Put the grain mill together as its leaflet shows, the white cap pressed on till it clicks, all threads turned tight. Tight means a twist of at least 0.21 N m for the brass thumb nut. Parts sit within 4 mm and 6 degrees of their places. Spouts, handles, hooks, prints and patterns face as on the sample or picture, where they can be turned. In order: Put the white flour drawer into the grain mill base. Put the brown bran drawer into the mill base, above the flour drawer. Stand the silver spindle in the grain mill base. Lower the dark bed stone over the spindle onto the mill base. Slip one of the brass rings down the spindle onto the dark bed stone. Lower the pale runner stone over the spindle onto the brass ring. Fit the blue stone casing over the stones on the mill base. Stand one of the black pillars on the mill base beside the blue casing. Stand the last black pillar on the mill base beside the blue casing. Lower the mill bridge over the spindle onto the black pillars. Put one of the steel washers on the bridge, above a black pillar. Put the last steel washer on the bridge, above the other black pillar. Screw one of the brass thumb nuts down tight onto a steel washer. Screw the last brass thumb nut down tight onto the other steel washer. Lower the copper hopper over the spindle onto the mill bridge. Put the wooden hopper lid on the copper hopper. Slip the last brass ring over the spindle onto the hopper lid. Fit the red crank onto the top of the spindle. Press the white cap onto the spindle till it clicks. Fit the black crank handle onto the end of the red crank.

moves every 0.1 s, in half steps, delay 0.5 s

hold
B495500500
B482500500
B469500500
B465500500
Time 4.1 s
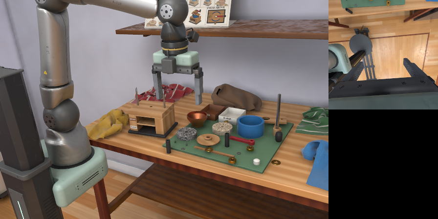C523 R507579442500600500584500446110e425506479

B472500500
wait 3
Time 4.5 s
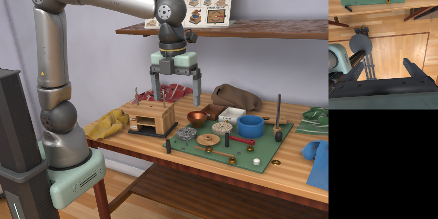C523 R504579438500600500584500446110e424506476

hold
hold
hold
hold
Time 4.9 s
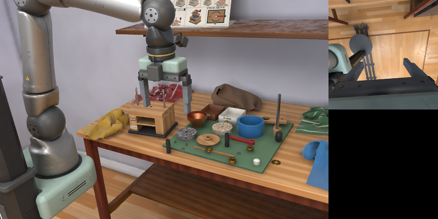C523 R499578429500600500584500446110e417506466

hold
R500504500
R500512500e500512500
R500526500e500528500
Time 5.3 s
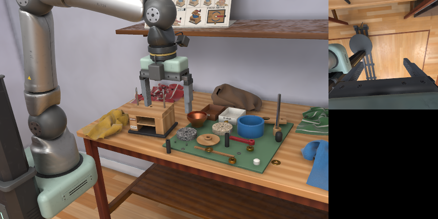C523 R499579430500600500584500446110e418506467

R500538500e500540500
R500546500e500542500
R500550500e501542498
R500550500e501542498
R500544500e500542500
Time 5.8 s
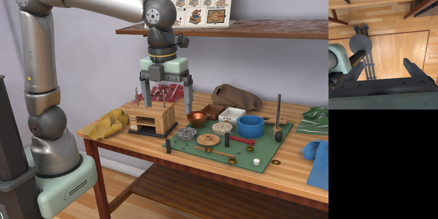C523 R499580430500600500584500446110e418507467

R500540500e500542500
R500540500e500542500
R500540500e500542500
R500540500e499542502
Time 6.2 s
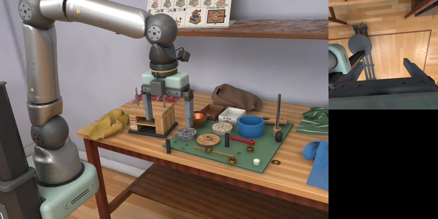C523 R499590430500600500584500446110e418516467

R500542500e500542500
R500542500e500542500
R500540500e500542500
R500542500e500542500
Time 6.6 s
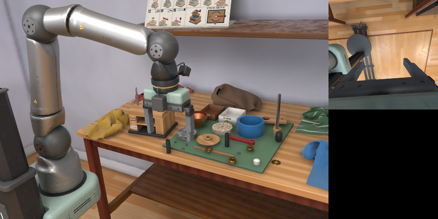C523 R499599430500600500584500446110e418525466

R500542500e500542500
R500534500e499542502
R500522500e499534502
Re499518502
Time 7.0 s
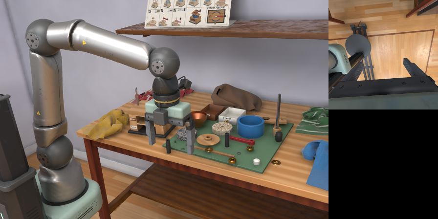C523 R499609430500600500584500446110e418534467

hold
hold
hold
hold
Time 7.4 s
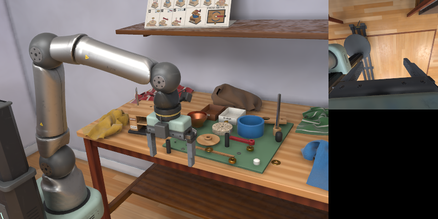C523 R499617430500600500584500446110e418544467

R513498529501500498460
R527498559504500498460
R536504579504500498460
R540514587504502498463
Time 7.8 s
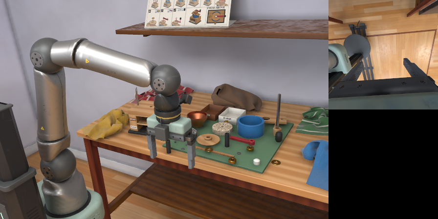C523 R499618430500600500584500446110e418546467

R542520594
R543522595503500497500
R543522593503500497500
R542522594504500498500
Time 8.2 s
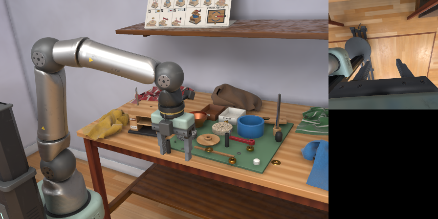C523 R503618438501600502584500446068e418546468

R542522594504500498500
R542522594505500497500
R543522593
R543522593503502497500e545514509
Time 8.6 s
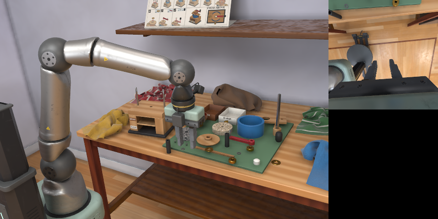C523 R512622459502600504584500445033e422547469

R543522593504502495500
R541520591
R542522594504500498500
R543522595505500497500
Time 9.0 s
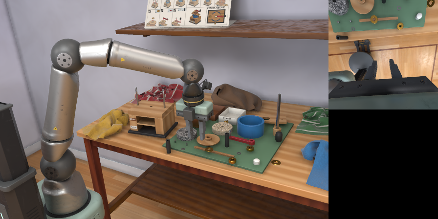C523 R522627479504600506583500445033e430549472

R543522593
R543522593503500497500
R543524593505502497500
R543522593
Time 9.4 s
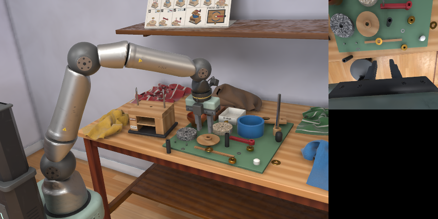C523 R531632500506600508583500444033e441552475

R543522593503500497500
R542522594503500497500
R540522593505500497500
R541524591
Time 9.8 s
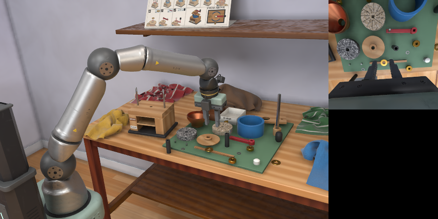C523 R541637520508599511583500444033e452559481

R543524593503502497500
R543526590503502497500
R534530572504500498500
R525530552505500497500
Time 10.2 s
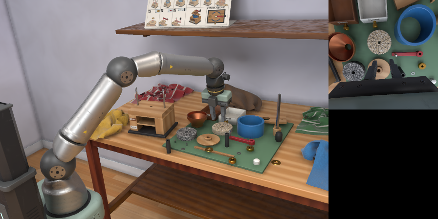C523 R551642541509599513582500443033e464569491

R511516527
R504504508
hold
hold
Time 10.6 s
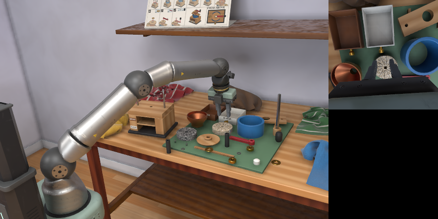C523 R560647561511598515582500443033e474585505

R500522500
R500544497
R501544498
R500530500
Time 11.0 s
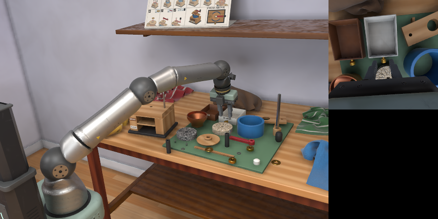C523 R562650566512598517582500443033e477593509

R500518500
hold
hold
R500500500500500500467
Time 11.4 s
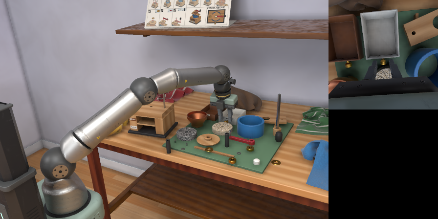C523 R562657565512598517582500443033e478593509

hold
hold
hold
hold
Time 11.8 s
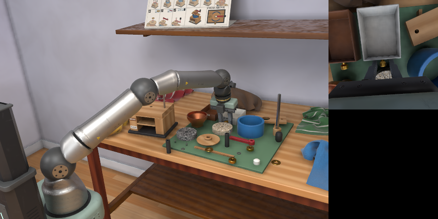C523 R562660565512598517582500443033e478594509

hold
R499466502
R497434497
R481420479500498500500
R463430457500496500500
R446444437500496500500e450404435
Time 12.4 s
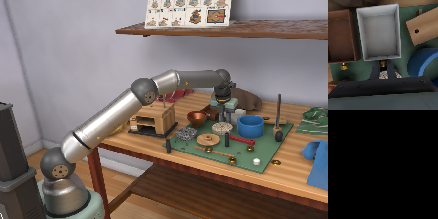C523 R562660565512598517582500443016e478594509

R435466428500496500500e441406430
R428478427
R422480431500496500500
R417482434
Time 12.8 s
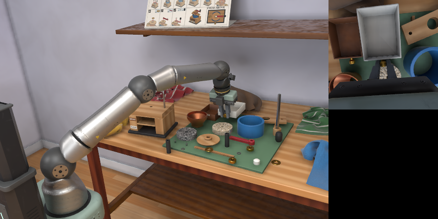C523 R560649564512598517582500443016e476589507

R411484445500496503500
R405482455
R404482462499496502500
R401482470
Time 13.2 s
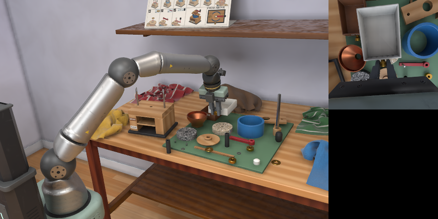C523 R547640549512598518584500445016e462568493

R400482474
R396480479502496501500
R396480481
R398482483499496502500
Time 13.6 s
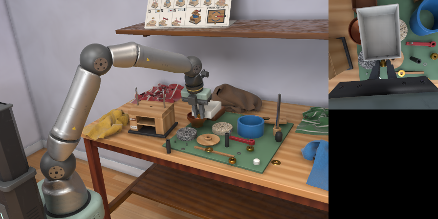C523 R527636537511598518585500448016e444555484

R398482483
R398484483500496500500
R396488484
R396502487500496503500
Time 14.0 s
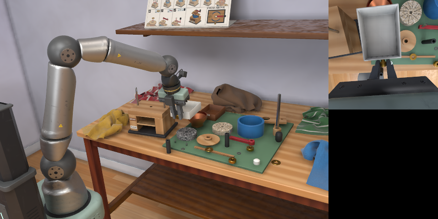C523 R505632531511598518586500450016e422547480

R402522489500496503500e413514485
R420552499499496502500e442510491
R442578507500494500500e483504496
R470594514e525494505
